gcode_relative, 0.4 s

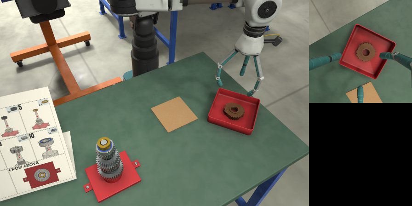R 671 40 137, 0 0 -100, 56 -83 0, 99, tips 0 -56 199, 49 28 199, -49 28 200. Base. Camera 1122 -508 765, -59 30 -75, 46 89 -1

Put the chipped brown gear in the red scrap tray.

M2
